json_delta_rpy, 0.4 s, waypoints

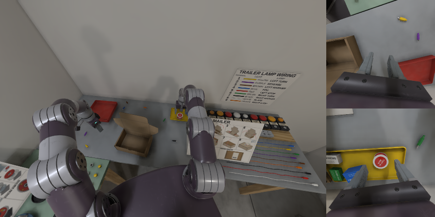R 572 -350 74, 0 0 -100, 31 95 0, 76. L 545 278 162, 1 0 -100, 77 64 0, 42. Base. Camera 18 -23 849, 62 -19 -76, -29 -96 0

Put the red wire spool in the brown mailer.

{"right": {"position": {"x": 1.0, "y": -0.3, "z": -50.6}, "rotation": {"roll": -0.1, "pitch": -0.4, "yaw": 0.0}}, "left": {"position": {"x": 0.6, "y": -0.2, "z": -0.2}}, "base": {"forward": 0.0, "left": 0.1, "turn_left": 0.0}}
